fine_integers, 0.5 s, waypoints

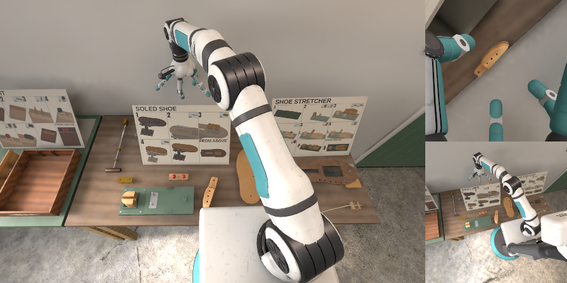R 703 288 277, -2 0 -100, 98 -19 -2, 84, tips 0 -50 147, 113 -37 129, 30 41 147, -30 41 146, -110 -35 132. Base. Camera 13 187 917, 54 -2 -84, -3 -100 0
70278,28778,27667,-24153,-19884,339,8444,0,-5000,14683,11323,-3705,12873,2979,4072,14662,-2955,4059,14639,-11002,-3546,13188,0,0,0

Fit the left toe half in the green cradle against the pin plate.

70771,28711,13948,-24008,-19753,606,8454,0,-4936,14684,11282,-3654,12917,2991,4103,14666,-2932,4002,14641,-11351,-3644,12832,-11,11,-1
